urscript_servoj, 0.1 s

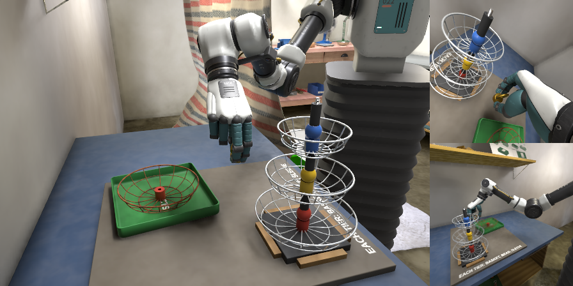R joints 44 20 78 36 -89 -28, 624 -330 1044, 0 -1 -100, 89 46 0, 18, tips 15 29 124, 24 62 126, 6 61 125, -10 42 57, -22 41 52. Torso joints 433. Base. Camera 1127 -208 1290, -87 -29 -40, -31 95 -2
servoj([0.7758, 0.3518, 1.3548, 0.6211, -1.5617, -0.4814])
rq_move(208)
set_thumb([0.015, 0.029, 0.124])
set_index([0.024, 0.062, 0.126])
set_middle([0.006, 0.061, 0.125])
set_ring([-0.010, 0.042, 0.057])
set_little([-0.022, 0.041, 0.052])
set_torso([0.433])
set_base([0.000, 0.000, 0.0000])

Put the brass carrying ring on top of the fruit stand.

servoj([0.8763, 0.3416, 1.3847, 0.6321, -1.6962, -0.4557])
rq_move(247)
set_thumb([0.016, 0.046, 0.119])
set_index([0.022, 0.052, 0.123])
set_middle([0.006, 0.054, 0.122])
set_ring([-0.011, 0.042, 0.056])
set_little([-0.021, 0.041, 0.052])
set_base([0.000, 0.000, 0.0002])
